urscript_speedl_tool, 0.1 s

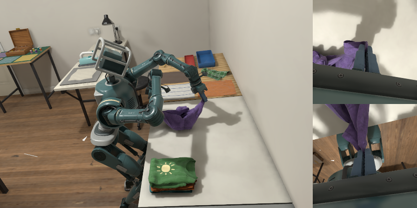R -143 763 1269, -29 96 4, -7 2 -100, 3. L 189 796 1312, 34 94 -2, 39 -17 -90, 4. Base. Camera 950, -7 51 86, 99 14 0

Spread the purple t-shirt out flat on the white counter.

speedl(in_tool([-0.029, -0.110, -0.090, 0.07, 0.03, -0.02]), a=5) # right
rq_move(242) # right
speedl(in_tool([0.129, -0.007, -0.076, -0.09, 0.30, 0.53]), a=5) # left
rq_move(255) # left
set_base([0.000, 0.000, 0.00])
